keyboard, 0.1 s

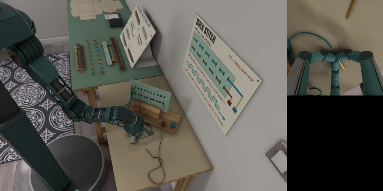R -10 891 523, 0 100 0, -90 0 -44, 2, tips 0 -8 136, 10 6 136, -8 4 137. Base. Camera 889, 3 74 67, 100 -4 0

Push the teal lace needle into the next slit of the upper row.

> r7 s1 x2 index -1 -1 -1 middle 1 -1 -1
